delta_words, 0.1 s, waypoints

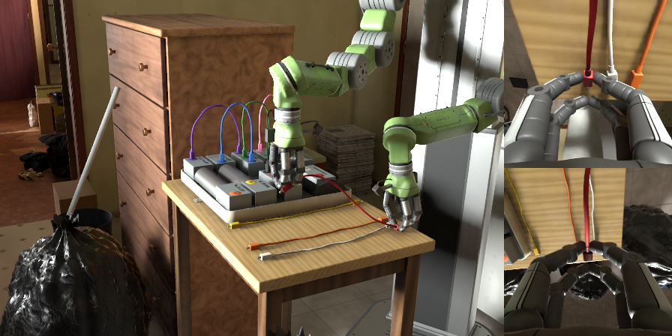R 84 450 1261, 0 100 -1, 35 -1 -94, 2, tips 18 -9 146, 18 9 146, -18 6 145, -18 -4 146. L 413 610 1386, 14 99 7, -43 0 90, 11, tips 18 13 147, 18 -14 147, -18 -7 145, -18 7 145. Base. Camera 636, 0 31 95, 100 0 0

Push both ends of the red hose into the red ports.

R right 0 close 2t500516492i500477488m500477486r500524486 L left 1 up 1 open 1t500500499i500500499m500498500r500500500 B500500500
